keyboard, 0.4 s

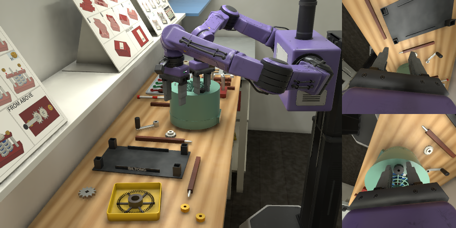R 107 526 1397, 0 100 0, -85 0 -53, 39. L -2 472 1168, 0 100 0, -75 0 66, 55. Base. Camera 704, -1 41 91, 100 3 0

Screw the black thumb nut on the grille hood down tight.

R> q2 x39
